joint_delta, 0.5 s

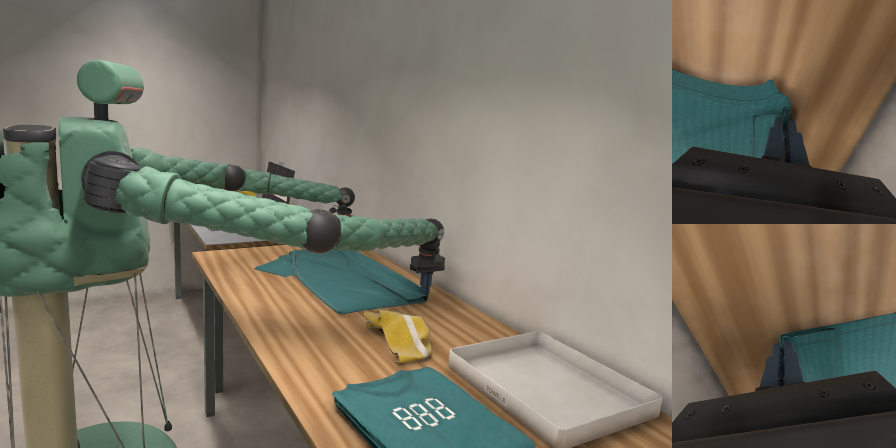R joints 79 28 -85 50 83 -83 -68, 1041 -318 41, -1 0 -100, -100 0 1, 4. L joints 79 29 -87 51 84 -82 -68, 1039 322 41, 0 0 -100, 100 0 0, 5. Torso joints 649. Base. Camera 41 -1653 644, 43 88 -23, 90 -43 5

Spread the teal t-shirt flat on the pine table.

R494454504411495514458498 L492456504413495512458501 B500500500
